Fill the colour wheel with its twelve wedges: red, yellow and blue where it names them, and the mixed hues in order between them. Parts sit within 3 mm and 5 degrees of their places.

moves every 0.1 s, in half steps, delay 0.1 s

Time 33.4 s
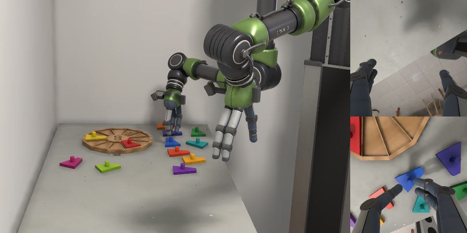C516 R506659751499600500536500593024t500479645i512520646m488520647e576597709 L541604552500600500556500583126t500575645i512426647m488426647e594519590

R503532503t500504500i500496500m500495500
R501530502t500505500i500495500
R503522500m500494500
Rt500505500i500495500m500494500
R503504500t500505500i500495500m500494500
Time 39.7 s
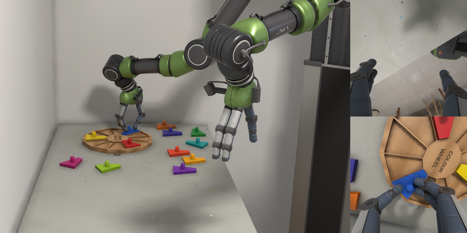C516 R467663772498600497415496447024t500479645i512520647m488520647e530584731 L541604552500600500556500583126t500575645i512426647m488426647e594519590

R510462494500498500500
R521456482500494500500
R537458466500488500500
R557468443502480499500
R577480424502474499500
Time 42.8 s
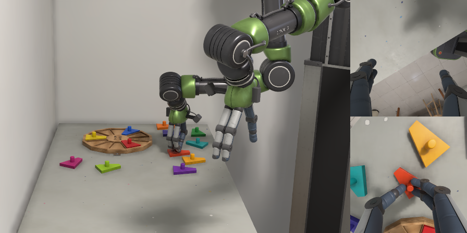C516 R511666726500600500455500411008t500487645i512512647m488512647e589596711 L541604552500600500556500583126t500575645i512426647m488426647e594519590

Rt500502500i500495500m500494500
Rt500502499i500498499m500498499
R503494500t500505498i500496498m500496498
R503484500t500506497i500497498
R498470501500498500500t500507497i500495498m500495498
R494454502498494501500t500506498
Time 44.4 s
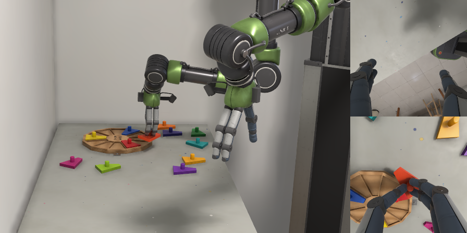C516 R485653729498600495528496404003t500489645i512510647m488508647e577597711 L541604552500600500556500583126t500575645i512426647m488426647e594519590

R388500514492408507500
R401504514494418505500
R420510511495434504500
R444520509497454503500
R467524505497472503500
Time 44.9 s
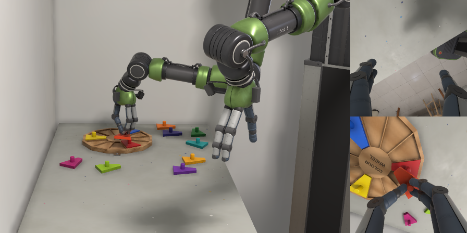C516 R463654732500599490578493438003t500489645i512510647m488508647e562597713 L541604552500600500556500583126t500575645i512426647m488426647e594519590

R486524502
R497516500498494501500
hold
R503502500
hold
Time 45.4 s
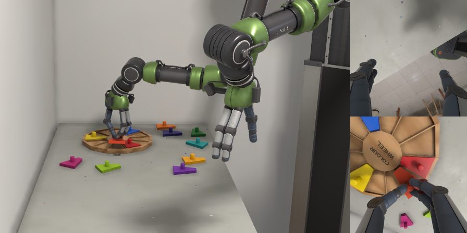C516 R458658732501599489585493448003t500489645i512510647m488508647e558596714 L541604552500600500556500583126t500575645i512426647m488426647e594519590

hold
hold
R501504502496496498500
R500510500493492495500
R500516500
R501516502
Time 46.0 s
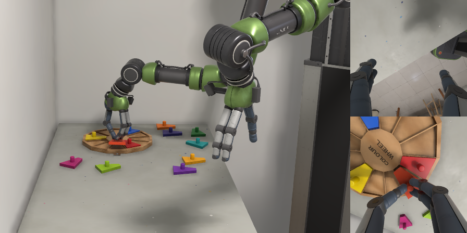C516 R458659732503599487587491451003t500489645i512510647m488508647e557596714 L541604552500600500556500583126t500575645i512426647m488426647e594519590

R503514503
R502510506504500499500
R503508503510500499500
R503506500516500500500
R503506495517500501500t500501499i500499499m500499499
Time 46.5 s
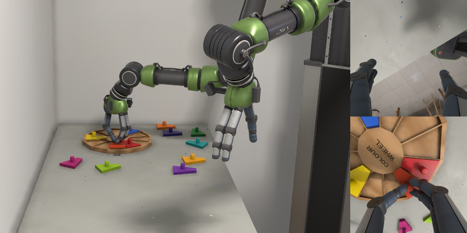C516 R458662733504599488587491451003t500489645i512510647m488508647e556596715 L541604552500600500556500583126t500575645i512426647m488426647e594519590

R503504495515500503500t500495500i500505500m500506499
Rt500490500i500509500m500511499
Rt500490500i500510500m500511500
Ri500507500
Ri500503500
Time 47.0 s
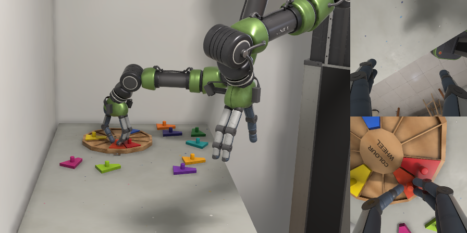C516 R458663732503600497587495451021t500480645i512518646m488518646e557596714 L541604552500600500556500583126t500575645i512426647m488426647e594519590

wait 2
R503490500
R503480500
R505466506500504500500
R510458512500512500500
R520456530500528503500
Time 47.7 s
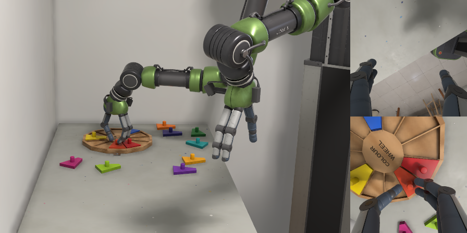C516 R458661732503600497587495451025t500478645i512520646m488520647e557596714 L541604552500600500556500583126t500575645i512426647m488426647e594519590

R532462549501546504500
R548474575501568504500
R560484594502586506500
R567492609504600507500
R571496616505608509500
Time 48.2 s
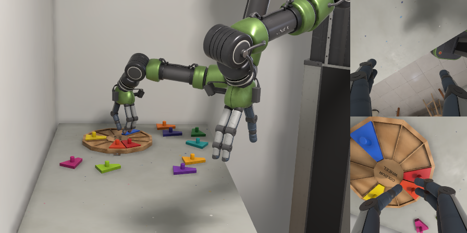C516 R465655742500600496566497425025t500478645i512520646m488520647e561596714 L541604552500600500556500583126t500575645i512426647m488426647e594519590

R572498617507610508500
R570498619508612506500
R572498617508612503500
R572498620510612502500
R573500619508612501500
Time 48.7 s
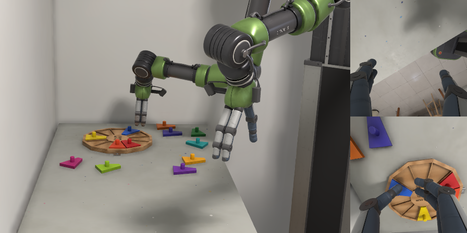C516 R478654765493600503496502400025t500478645i512520646m488520647e562597716 L541604552500600500556500583126t500575645i512426647m488426647e594519590

R572500620510612499500
R569502617510610499500
R567504614510606497500
R559512599507594496500
R549518582506576495500
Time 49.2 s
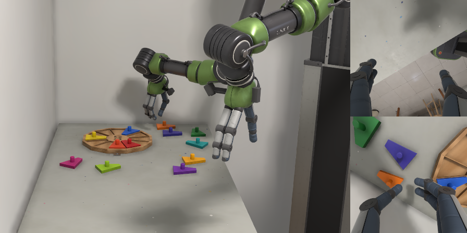C516 R492655789498599512428507431025t500478645i512520646m488520647e553594724 L541604552500600500556500583126t500575645i512426647m488426647e594519590

R535520557505554496500
R524518534503534497500
hold
hold
R504500502
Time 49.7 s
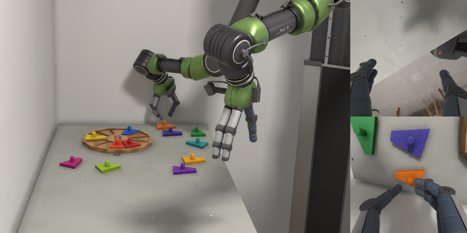C516 R499659801506599514407511464025t500478645i512520646m488520647e546591733 L541604552500600500556500583126t500575645i512426647m488426647e594519590

hold
hold
R501508502
R501518502
R502530499
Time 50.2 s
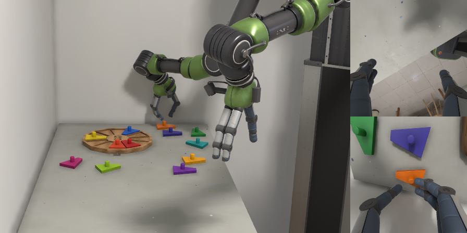C516 R500659801506599514407511464025t500478645i512520646m488520647e546590734 L541604552500600500556500583126t500575645i512426647m488426647e594519590

R502534499t500503500i500496500m500496500
R502530499t500504500i500495500m500495500
R501522502m500495500
Rt500504500i500495500m500495500
Rt500504500i500495500m500495500
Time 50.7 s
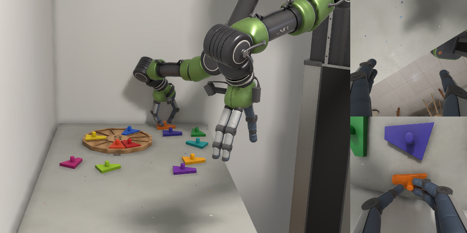C516 R499665801506599514407511464017t500482645i512516646m488516647e545590735 L541604552500600500556500583126t500575645i512426647m488426647e594519590

Rt500504500m500495500
Rt500504500i500496500m500495500
Rt500504501i500501501m500495500
Rt500499500i500502500m500495500
R503496500m500495500
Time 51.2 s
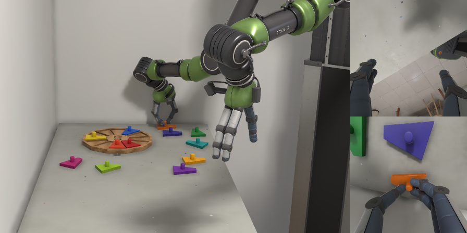C516 R499666801506599514407511464007t500486646i512511646m488509647e545590735 L541604552500600500556500583126t500575645i512426647m488426647e594519590

R503486500t500503499i500497500m500498499
R500470497t500507498i500495499m500497498
R499454493500496500500t500505499i500496500m500500499
R487444479500490503500i500496499m500499499
R473442460500482503500
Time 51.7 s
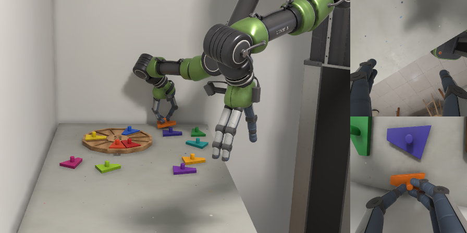C516 R499661801506599514407511464003t500488645i512512647m488506646e546590734 L541604552500600500556500583126t500575645i512426647m488426647e594519590

R454450434500472503500i500495498
R435464409498460504500t500503499
R422480391498452504500
R414492379497446505500
R410496374497444505500
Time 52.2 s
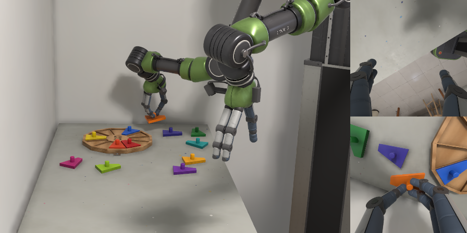C516 R489653788501599515416509446003t500488645i512512647m488505646e548593726 L541604552500600500556500583126t500575645i512426647m488426647e594519590

R409498373495444507500
R409498373495444507500i500494498
R409500373495444507500t500504499
R409500373495444507500
R409498373494444505500
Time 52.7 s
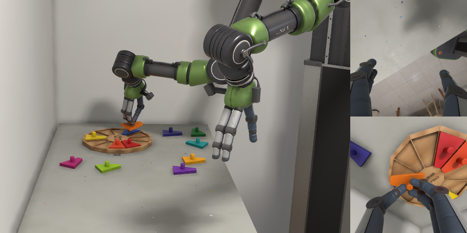C516 R468653760492599511446505416003t500488645i512511647m488505646e547593719 L541604552500600500556500583126t500575645i512426647m488426647e594519590

R415498380494448505500t500504498i500493497m500499500
R424502394494452505500
R440512415495462504500
R456518440497472503500
R474522464497484503500
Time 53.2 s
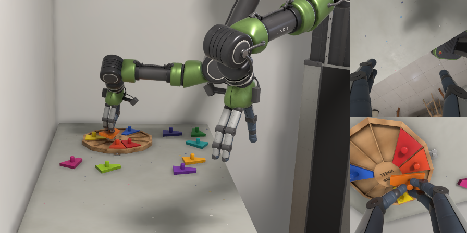C516 R451655738487599504477501403002t500489645i512511647m488505646e542592714 L541604552500600500556500583126t500575645i512426647m488426647e594519590

R490522482498492501500t500503499i500495498m500501500
R498516494
hold
hold
R503500500
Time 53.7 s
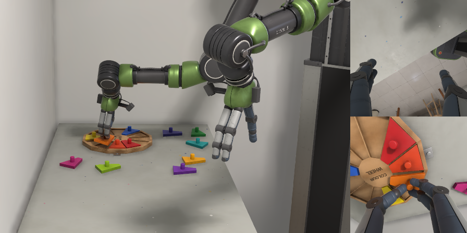C516 R449658734486599503482500402003t500489645i512511647m488506646e539591713 L541604552500600500556500583126t500575645i512426647m488426647e594519590

hold
hold
R500500503482498494500
R497504505465498490500
R495510507465498490500
R500514506478500493500
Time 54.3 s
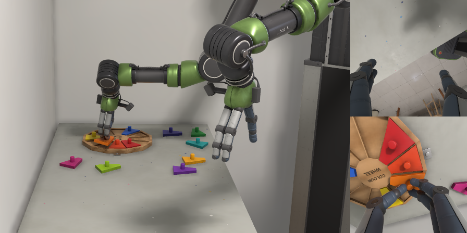C516 R449659734488599496482493402003t500489645i512511647m488506646e538590714 L541604551500600500556500583126t500575645i512426647m488426647e594519590

R501512504493500495500
R505510503503500497500
R504506502510500497500
R503506497513500494500t500502499i500496498
R500506497515500493500t500501500i500499500
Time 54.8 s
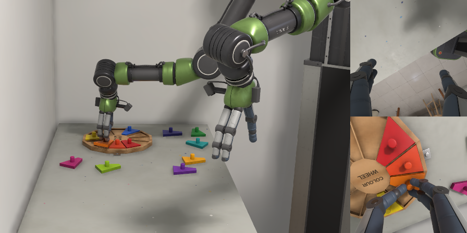C516 R448662735492599488482487402003t500489645i512511647m488506646e535589716 L541604552500600500556500583126t500575645i512426647m488426647e594519590

R499504496513500494500t500499500i500501500m500501500
Rt500498500i500502500m500502500
Rt500496500i500503500m500504500
R503498500t500495500i500504500m500505500
Rt500493501i500508500m500512501
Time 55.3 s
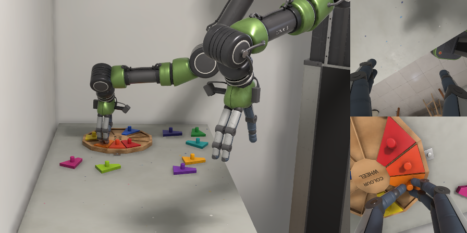C516 R448663734496600496482495402007t500486645i512514647m488508646e532587714 L541604552500600500556500583126t500575645i512426647m488426647e594519590

Ri500506500
Ri500504500
Rt500498500i500501500
R503494500
R503486500m500501500
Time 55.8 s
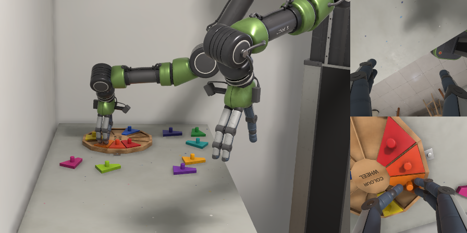C516 R448663734496600496482495402023t500480646i512520647m488519647e532587714 L541604552500600500556500583126t500575645i512426647m488426647e594519590

R506474500500502500500
R509462498500506500500
R519456494500518500500
R533458490500534503500
R551468485495554507500
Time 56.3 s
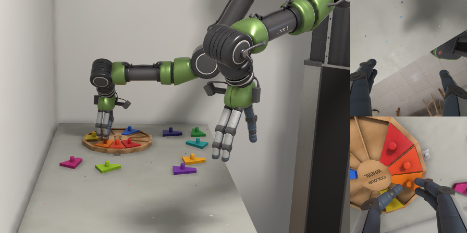C516 R449658734496600496479495402024t500479646i512520647m488520647e533588714 L541604552500600500556500583126t500575645i512426647m488426647e594519590

R570480480492570515500
R581490475487582522500
R592496471484590527500
R593500470481598533500
R595500469477604535500
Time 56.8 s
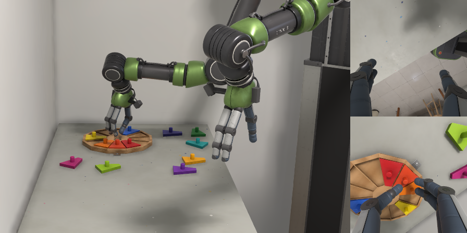C516 R461654730483598495438485423024t500479646i512520647m488520647e546593713 L541604552500600500556500583126t500575645i512426647m488426647e594519590

R596500468473610533500
R596500468472616529500
R596498468470620520500
R596498468467622510500
R598498466466622500500
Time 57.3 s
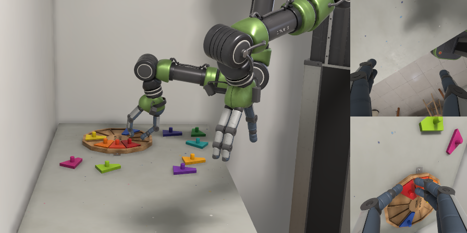C516 R479654723459591502409460490024t500479646i512520647m488520647e572597711 L541604552500600500556500583126t500575645i512426647m488426647e594519590

R598498466465620490500
R595498466466618482500
R593498467465618475500
R593498467465614472500
R593498470467612471500
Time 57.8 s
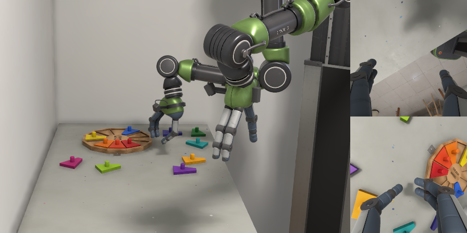C516 R498654716471595512433471569024t500479646i512520647m488520647e588596709 L541604552500600500556500583126t500575645i512426647m488426647e594519590

R590500470468606472500
R589502471472600474500
R582510472476590478500
R570516477484578485500
R554522483489562491500
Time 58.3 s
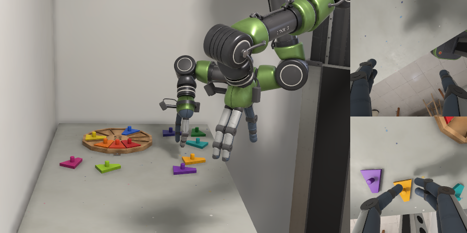C516 R516655710496600503495496600024t500479646i512520647m488520647e601593704 L541604552500600500556500583126t500575645i512426647m488426647e594519590

R536522490496542495500
R522516495499524498500
hold
hold
hold
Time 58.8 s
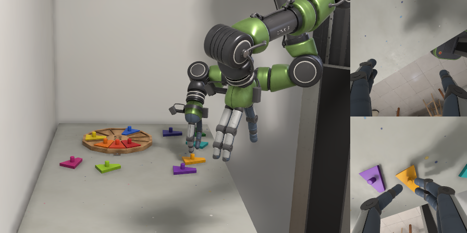C516 R523659707501600500525500597024t500479646i512520647m488520647e610590701 L541604552500600500556500583126t500575645i512426647m488426647e594519590

hold
R500508503
R501518504
R501530504
R501536504t500505500i500495500m500496500
R500530503i500494500m500495500
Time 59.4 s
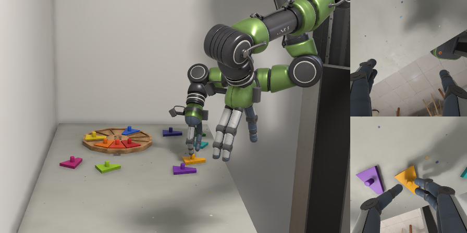C516 R524661707501600500525500597024t500479646i512520647m488520647e609590701 L541604552500600500556500583126t500575645i512426647m488426647e594519590

R501522502t500505500i500494500m500495500
R501512502t500505500i500494500m500495500
Rt500505500i500494500m500495500
Rt500505500i500494500m500495500
Rt500506500i500494500m500495500
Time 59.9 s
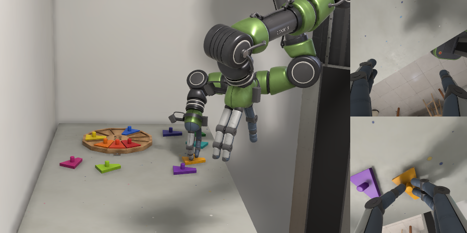C516 R523666707501600500525500597009t500486646i512512647m488513647e608590701 L541604552500600500556500583126t500575645i512426647m488426647e594519590

Rt500501500i500494500m500494500
Rt500503499i500497499m500498499
R503494500t500506496i500496497m500496497
R503486500
R500470503t500508497i500495498m500494498
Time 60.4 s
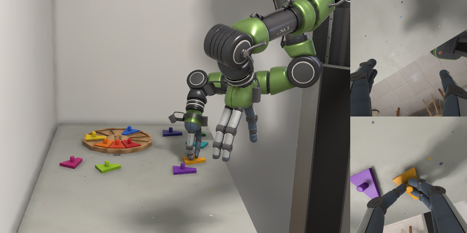C516 R523666707501600500525500597003t500489646i512508647m488511647e608590701 L541604552500600500556500583126t500575645i512426647m488426647e594519590

R494454505t500506499
R475444511500496503500
R452442520500492503500
R420450532498488504500
R389464545498484504500
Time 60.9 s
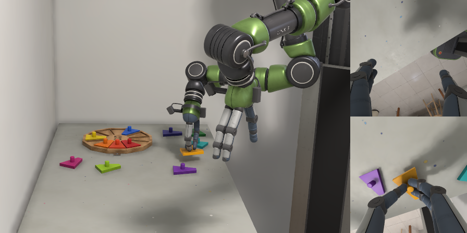C516 R520657708499600500524500597002t500490646i512507647m488511647e607591701 L541604552500600500556500583126t500575645i512426647m488426647e594519590

R364480554498482504500
R351490560498478504500
R344494561500478506500
R342496562498478507500
R342496562498478507500
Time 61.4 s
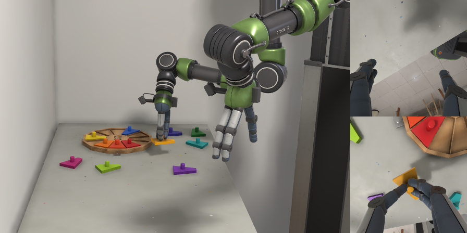C516 R494653719497600498511502599002t500490646i512507647m488511647e580597709 L541604552500600500556500583126t500575645i512426647m488426647e594519590

R345496562498478507500
R345496562498476507500
R345496562498476507500
R354498557497478505500
R370502551497482505500
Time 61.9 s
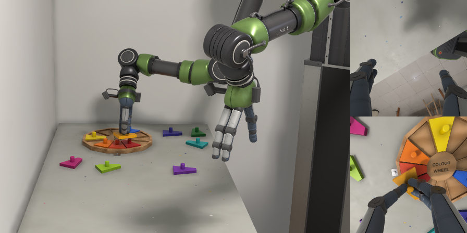C516 R462653731493600496495504600002t500490646i512507647m488511647e546593722 L541604552500600500556500583126t500575645i512426647m488426647e594519590

R398508540497486505500
R428518530498490504500
R460522518
R482522510
R495516504501498502500
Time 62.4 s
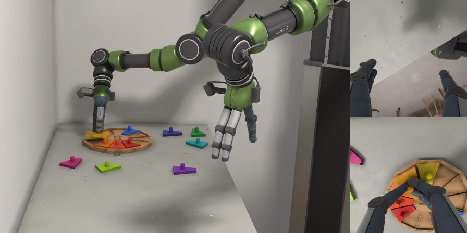C516 R441656739492599493485505599002t500490646i512507647m488511647e522579731 L541604552500600500556500583126t500575645i512426647m488426647e594519590

hold
Rt500506497i500496498m500493497
hold
hold
R503504497504498502500
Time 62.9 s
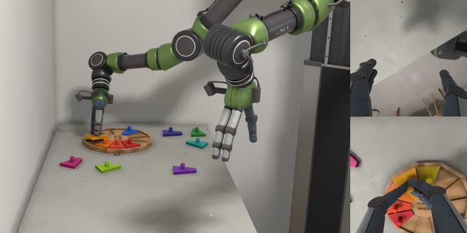C516 R440658740491599494484505599002t500490645i512507647m488511647e520578732 L541604552500600500556500583126t500575645i512426647m488426647e594519590

R502510496507496502500
R503516497
R504516499
R506512500503500497500
R507510502505500496500
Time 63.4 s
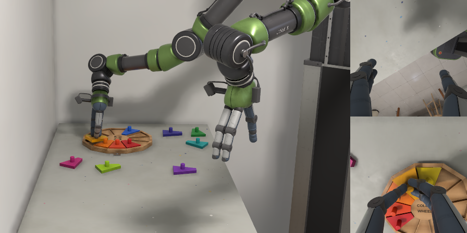C516 R440660739491599496482502598002t500490645i512507647m488511647e520578731 L541604552500600500556500583126t500575645i512426647m488426647e594519590

R504508502506500492500
R502508499508500488500t500505498i500498499m500495498
R500506497510500487500t500502500i500499500m500498500
R499504498508500488500t500499500i500501500m500501500
R502502499506500492500t500498500i500502500m500502500
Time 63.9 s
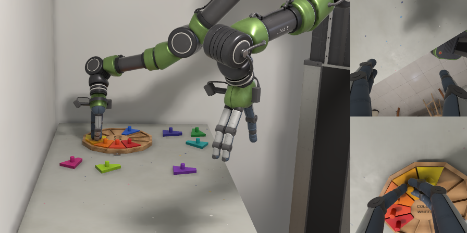C516 R440663740497600501482499598002t500490645i512508647m488511647e515574731 L541604552500600500556500583126t500575645i512426647m488426647e594519590

Rt500496500i500504500m500503500
Rt500495500i500505500m500504500
Rt500489500i500513500m500510499
Rt500488500m500508499
Rt500488501i500507500m500505500
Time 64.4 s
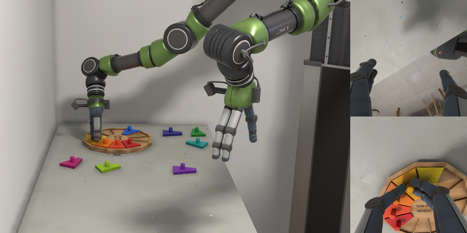C516 R440664740500600503482497598012t500486645i512514647m488516647e512572731 L541604552500600500556500583126t500575645i512426647m488426647e594519590

Rt500491501i500502500m500501500
R503494500m500499500
R503486500
R505474496t500499500i500499500
R505460490t500505499i500496499m500497499
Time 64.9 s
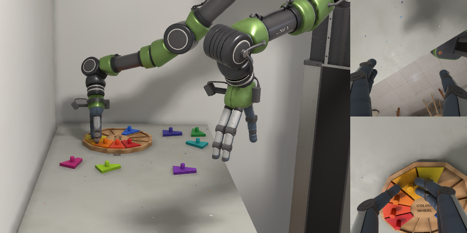C516 R440663739500600503482497598030t500474645i512521647m488520647e513572731 L541604552500600500556500583126t500575645i512426647m488426647e594519590

R512454474498498501500t500507499i500495499m500496499
R519454449498494501500t500504500i500501500m500500501
R529464417498492501500t500501500i500499500m500499500
R536476385498488501500t500500501i500503501m500502501
R543488363497486500500m500501500
